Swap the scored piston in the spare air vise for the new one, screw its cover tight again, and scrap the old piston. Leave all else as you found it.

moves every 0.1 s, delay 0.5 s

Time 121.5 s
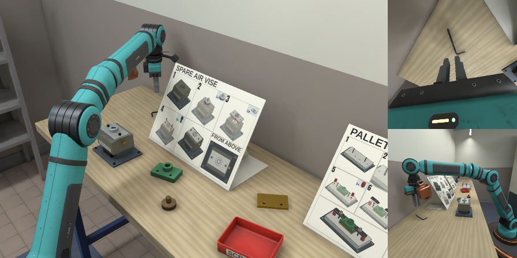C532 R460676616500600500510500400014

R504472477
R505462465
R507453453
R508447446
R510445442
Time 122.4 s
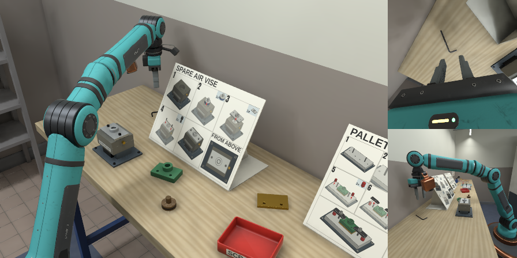C532 R461665607500600500510500400032

R513495422
R513511422
R512520423
R512525424
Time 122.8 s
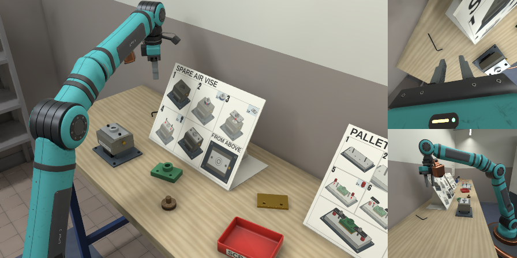C532 R464648588500600500510500400032

R512526424
R512527424
R512527424500500499500
R512527424
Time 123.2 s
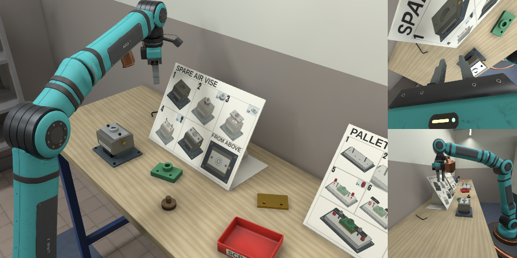C532 R467644563500600500510500400032

R512526424
R512526424500501500500
R512527424
R512527424
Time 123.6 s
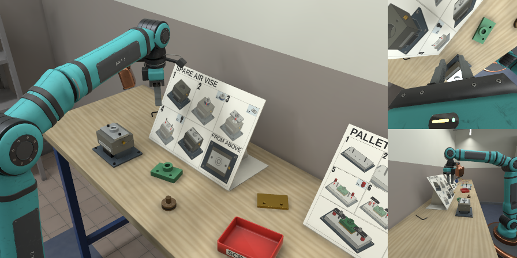C532 R470653539499600500510500400032

R512527424
R512527425
R511527426
R510529433
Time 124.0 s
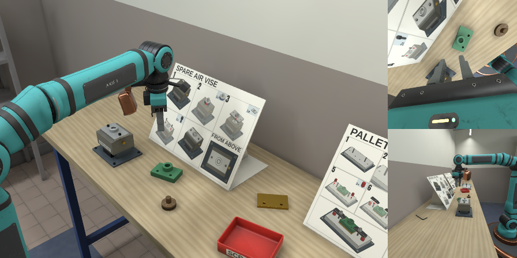C532 R473662514500600500510500400032

R509530444
R506528464
R503523481
R501515493
